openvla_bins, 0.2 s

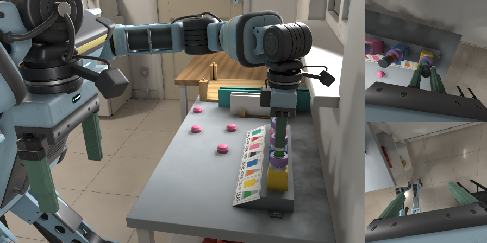R -141 69 466, 5 91 41, -23 41 -88, 110. L 211 37 774, 5 92 40, -24 40 -88, 21. Base. Camera 515, -5 -91 -41

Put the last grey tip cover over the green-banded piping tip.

128 128 128 128 128 128 255 128 132 129 128 128 128 75 128 128 128
